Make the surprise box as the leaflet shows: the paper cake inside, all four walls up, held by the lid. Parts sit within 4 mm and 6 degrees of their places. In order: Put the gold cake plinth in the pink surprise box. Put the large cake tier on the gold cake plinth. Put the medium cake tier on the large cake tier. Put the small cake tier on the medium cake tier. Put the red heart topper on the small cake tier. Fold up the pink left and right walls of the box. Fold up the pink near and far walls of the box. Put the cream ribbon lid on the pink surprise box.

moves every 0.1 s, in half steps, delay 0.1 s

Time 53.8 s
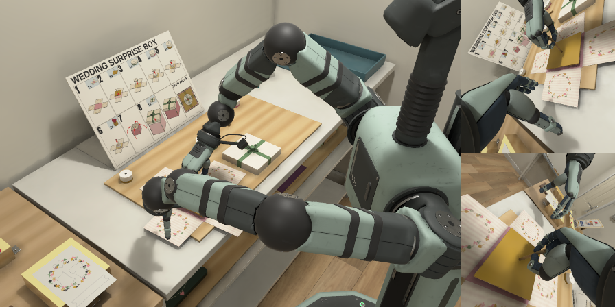C538 R481703473497600496432495427000t515530590i516545592m505536559r491534553e532603479 L463696434500600500531500405081t513510603i518411604m503411605r489410602e524627370

R502500498
hold
hold
R502498500498500502500
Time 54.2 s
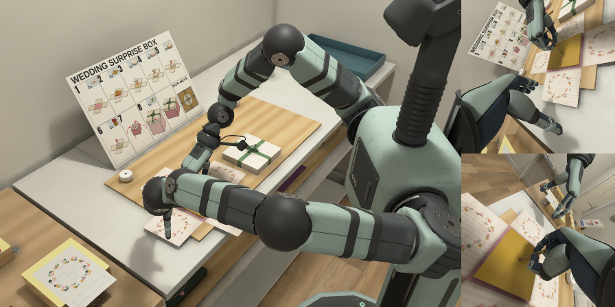C538 R481704473497600496432495427000t515530590i516545592m505536559r491534553e532603479 L463696434500600500531500405081t513510603i518411604m503411605r489410602e524627370

R502500500498498502500
R502502500
R502504500
R502504500
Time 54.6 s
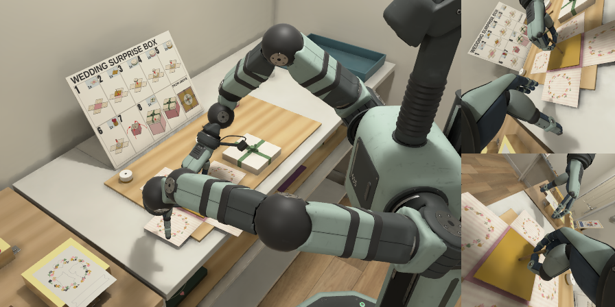C538 R481704473496600495433494426000t515530590i516545592m505536559r491534553e532604479 L463696434500600500531500405081t513510603i518411604m503411605r489410602e524627370

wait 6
R502500500
hold
hold
Rt500501500i500499500
Rt500500501i500500501
Rt500499500i500501500
Rt500499500
Rt500498499i500501499
Ri500502500
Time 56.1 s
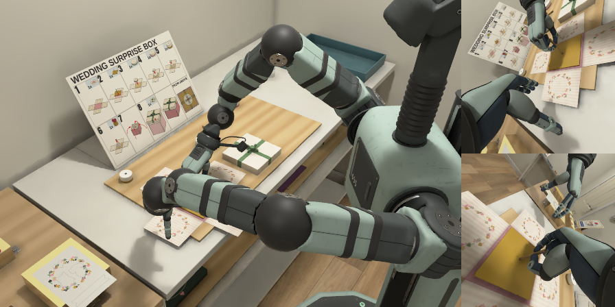C538 R481705473496600495433494426000t515529590i516546592m505536559r491534553e531604479 L463696434500600500531500405081t513510603i518411604m503411605r489410602e524627370

Rt500495500i500506500
Rt500492501i499510500m500500501r500500501
Ri498509499m500500502r500499502
Rt499497500
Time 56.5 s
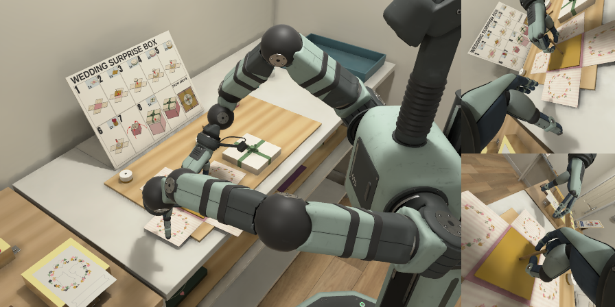C538 R481705473496600495433494426009t515523590i516553592m505536560r491534553e531604479 L463696434500600500531500405081t513510603i518411604m503411605r489410602e524627370

Rm500500502
Rt500501500r500500501
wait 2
R504454499t500496500i500504500
R505410503t499492501i499507500
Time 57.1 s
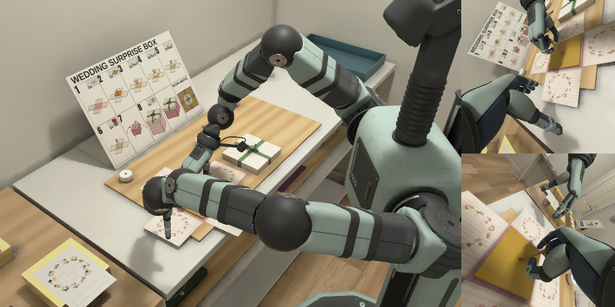C538 R481704473496600495433494426012t514522591i514557591m505536562r491534555e533602479 L463696434500600500531500405081t513510603i518411604m503411605r489410602e524627370

R505400517500502500500t498490500i498510500
R508426535502504500500t498489502i498511502
R506462568502506498500t499489505i499511506
R507494596502508498500t500488509i500511509
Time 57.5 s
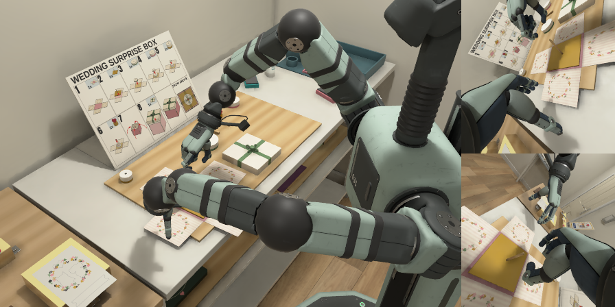C538 R482687478495600496432494427029t513511592i513569593m505536562r491534555e541594482 L463696434500600500531500405081t513510603i518411604m503411605r489410602e524627370

R507510610502508498500t500489511i500508511
R510512612502508498500i500504507
R512510612502508498500i500503504e486520568
R511510608504508497500
